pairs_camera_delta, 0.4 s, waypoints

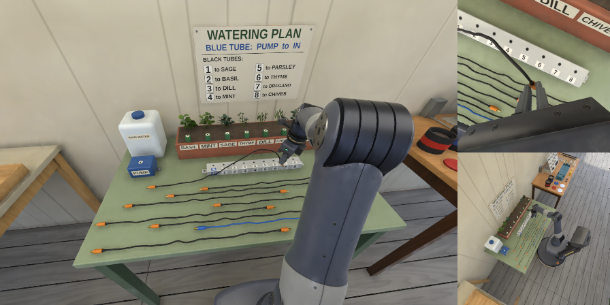R 221 31 740, -14 66 74, 67 -48 56, 11. Base. Head -6 41. Camera 609, 0 -75 -66

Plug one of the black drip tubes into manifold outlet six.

position x=-5 y=-7 z=+9 rotation rx=+9.5 ry=+3.2 rz=+14.2 grip=-11 | base forward=+0 left=+0 turn_left=+0.0
